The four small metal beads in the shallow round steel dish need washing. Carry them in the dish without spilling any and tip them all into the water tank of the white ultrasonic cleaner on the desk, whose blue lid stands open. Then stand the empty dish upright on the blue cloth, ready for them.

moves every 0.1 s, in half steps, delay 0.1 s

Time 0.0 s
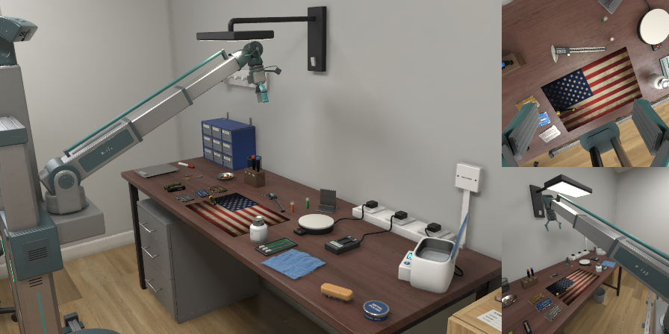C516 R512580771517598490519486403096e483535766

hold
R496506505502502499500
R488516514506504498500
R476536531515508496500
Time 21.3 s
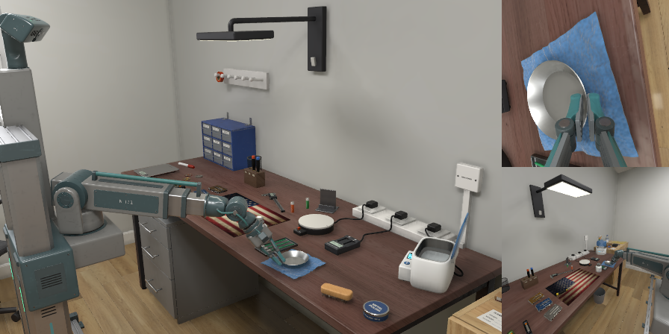C516 R519689612560579491424554464005e460641619

hold
R500500500500500500510
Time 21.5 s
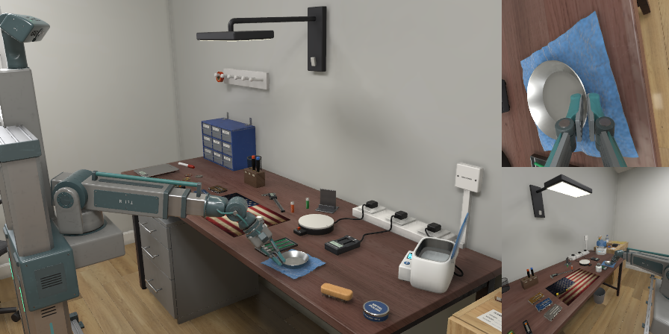C516 R519689612560579491424554464005e460641619

R500500500500500500509
hold
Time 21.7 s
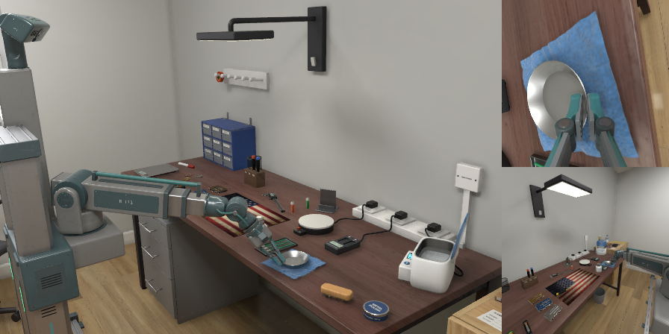C516 R519689612560579491424554464005e460641619

hold
hold
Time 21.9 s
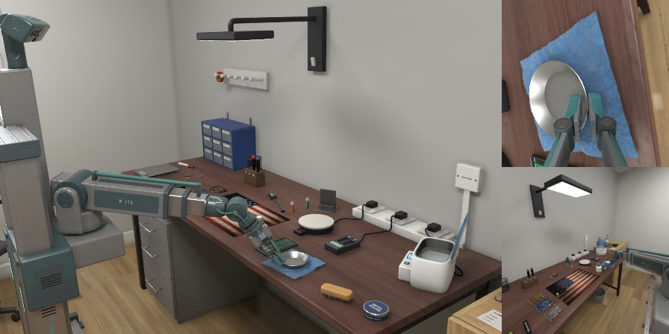C516 R519689612560579491424554464012e460641619

hold
R497496500
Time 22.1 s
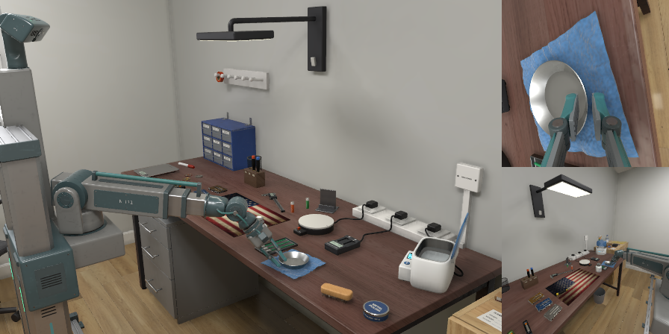C516 R519689612560579491424554464015e460641619

R493490498
R486478495
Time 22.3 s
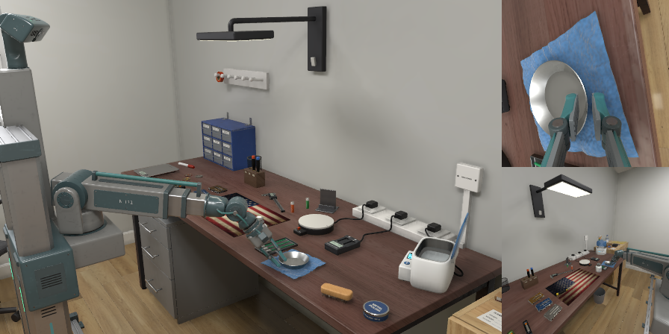C516 R518689612560579491424554464015e460641619

R480462493
R472440496500500500539
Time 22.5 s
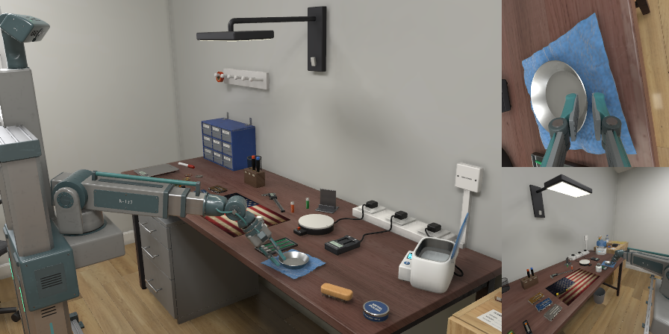C516 R518688611560579491424554464015e459640619

R466420498
R461408502500500500540
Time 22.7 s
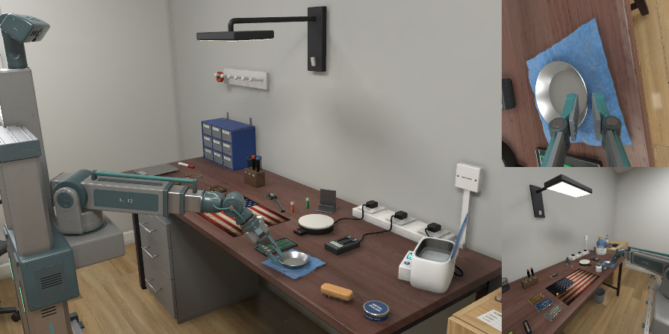C516 R515683611560579491424554464015e456636618

R460404503500500500540
R464416505500500500540
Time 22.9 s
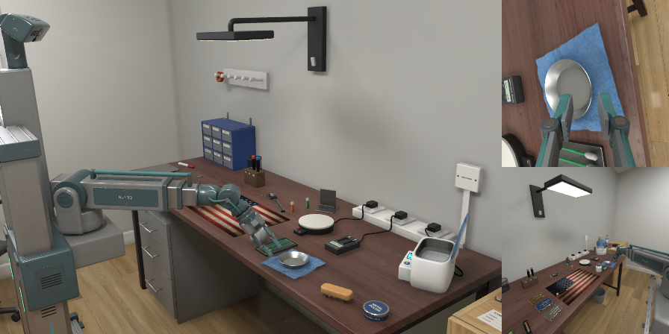C516 R512675611560579491424554464034e453629618

R474436505500500500540
R484460502500500500535
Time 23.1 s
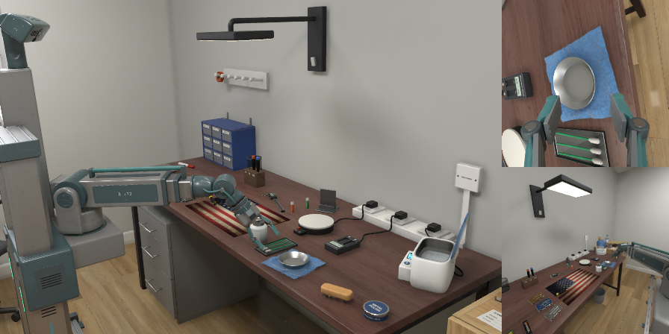C516 R509667611560579491424554464062e449623619

hold
hold
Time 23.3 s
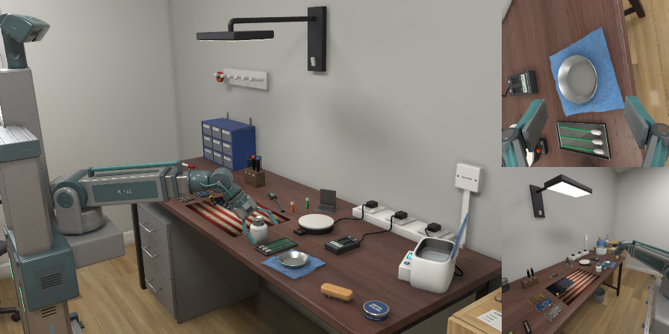C516 R507662612560579491424553464094e448619619

hold
hold
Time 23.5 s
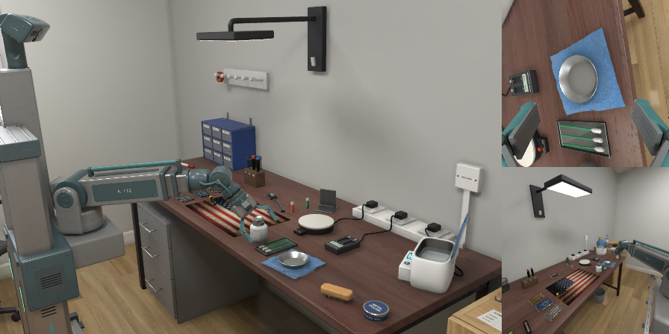C516 R506662612560579491424553464096e448619619

hold
hold
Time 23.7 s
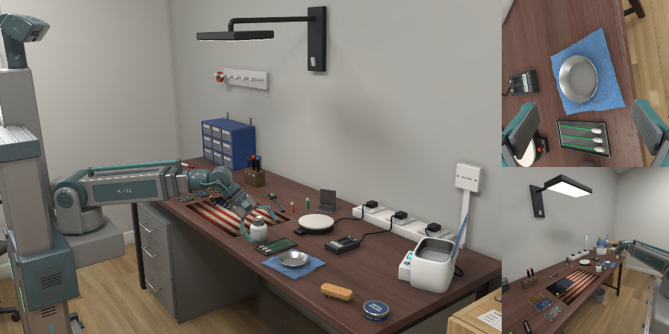C516 R506662612560579491424554464096e448619619

hold
hold
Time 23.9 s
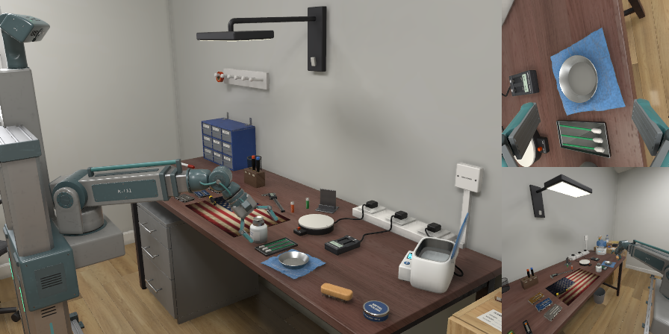C516 R506662611560579491424554464096e448619619

hold
hold
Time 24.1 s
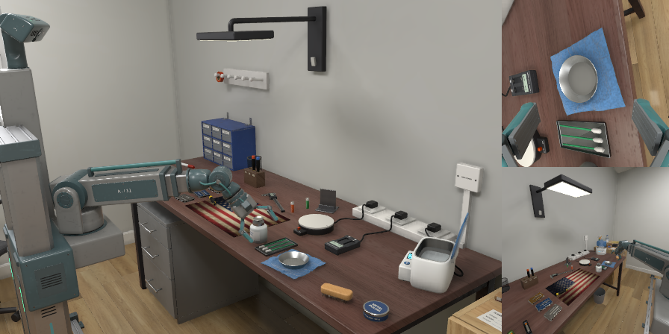C516 R506662611560579491424554464096e448619619

hold
hold
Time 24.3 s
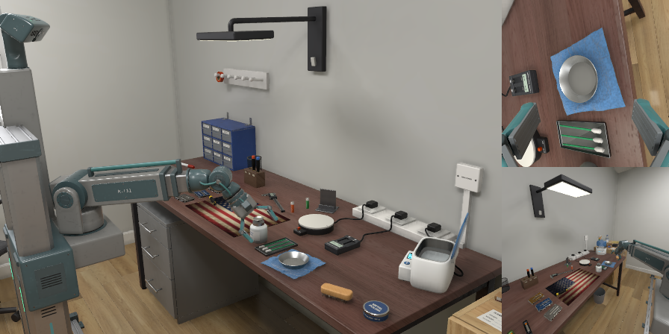C516 R506662612560579491424554464096e448619619

hold
hold
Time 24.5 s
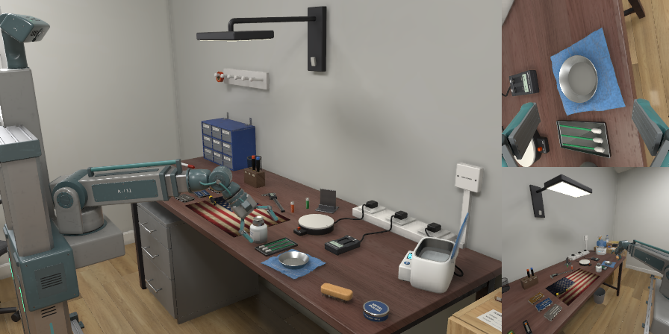C516 R506662612560579491424554464096e448619619

hold
hold
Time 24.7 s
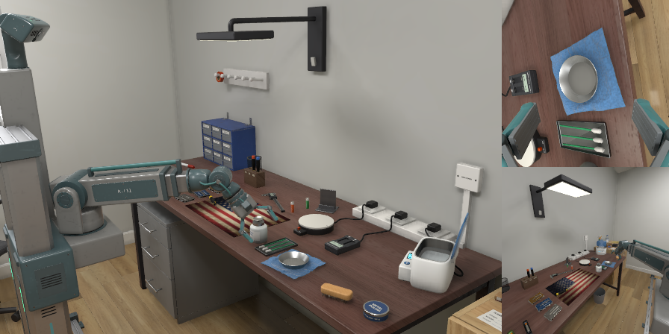C516 R506662611560579491424554464096e448619619

done
